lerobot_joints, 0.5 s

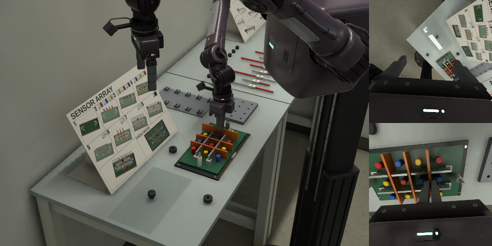R joints 17 81 -78 128 -39 -40 -20, 184 -282 926, 0 0 -100, -70 -71 0, 4. L joints 131 1 -117 74 -78 46 159, 512 -12 1336, 0 0 -100, 0 -100 0, 110. Torso joints 936. Base. Camera 764 1111 1967, -25 -79 -56, -95 30 0
{"right_j1.pos": 16.9, "right_j2.pos": 80.9, "right_j3.pos": -77.8, "right_j4.pos": 127.8, "right_j5.pos": -39.2, "right_j6.pos": -40.3, "right_j7.pos": -19.6, "right_grip.pos": 4, "left_j1.pos": 130.8, "left_j2.pos": 0.6, "left_j3.pos": -116.8, "left_j4.pos": 74.3, "left_j5.pos": -77.8, "left_j6.pos": 46.0, "left_j7.pos": 158.8, "left_grip.pos": 100, "t1.pos": 935.7, "forward.pos": 0.0, "left.pos": 0.0, "turn_left.pos": 0.0}

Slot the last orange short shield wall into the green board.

{"right_j1.pos": 16.3, "right_j2.pos": 79.5, "right_j3.pos": -78.3, "right_j4.pos": 125.8, "right_j5.pos": -37.5, "right_j6.pos": -40.4, "right_j7.pos": -21.2, "right_grip.pos": 0, "left_j1.pos": 130.8, "left_j2.pos": 0.6, "left_j3.pos": -116.8, "left_j4.pos": 74.3, "left_j5.pos": -77.8, "left_j6.pos": 46.0, "left_j7.pos": 158.8, "left_grip.pos": 100, "t1.pos": 935.7, "forward.pos": 0.0, "left.pos": 0.0, "turn_left.pos": 0.0}
